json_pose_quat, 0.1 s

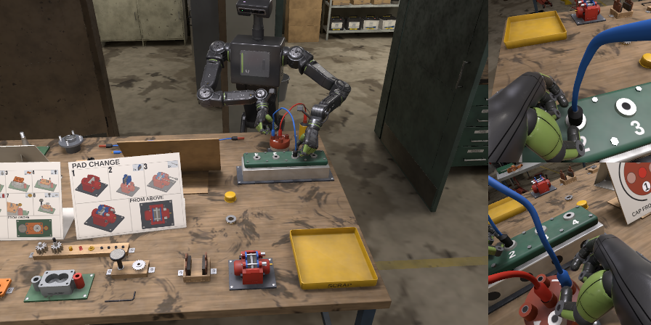R 465 168 123, 36 67 -64, 88 -48 -1, 14, tips 18 27 106, 17 67 108, 6 44 73, -10 41 64, -21 39 59. L 622 307 118, 17 -52 -84, -95 -32 0, 17, tips 17 -24 107, 17 -70 108, 6 -43 74, -10 -40 64, -22 -40 57. Base. Camera 2204 424 1106, -81 -19 -55, -22 98 0
{"right": {"position": [0.465, 0.168, 0.123], "rotation": [0.219, -0.780, -0.462, -0.361], "gripper": 0.014, "thumb": [0.018, 0.027, 0.106], "index": [0.017, 0.067, 0.108], "middle": [0.006, 0.044, 0.073], "ring": [-0.010, 0.041, 0.064], "little": [-0.021, 0.039, 0.059]}, "left": {"position": [0.622, 0.307, 0.118], "rotation": [0.168, 0.779, -0.558, 0.232], "gripper": 0.017, "thumb": [0.017, -0.024, 0.107], "index": [0.017, -0.070, 0.108], "middle": [0.006, -0.043, 0.074], "ring": [-0.010, -0.040, 0.064], "little": [-0.022, -0.040, 0.057]}, "base": [0.000, 0.000, 0.000]}

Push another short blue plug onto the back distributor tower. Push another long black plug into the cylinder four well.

{"right": {"position": [0.454, 0.148, 0.143], "thumb": [0.018, 0.027, 0.107], "index": [0.018, 0.067, 0.108], "middle": [0.006, 0.044, 0.074], "ring": [-0.010, 0.041, 0.065], "little": [-0.021, 0.039, 0.060]}, "left": {"position": [0.615, 0.329, 0.138], "rotation": [0.168, 0.779, -0.558, 0.233], "gripper": 0.018, "index": [0.017, -0.070, 0.107], "ring": [-0.010, -0.040, 0.065], "little": [-0.022, -0.040, 0.058]}}
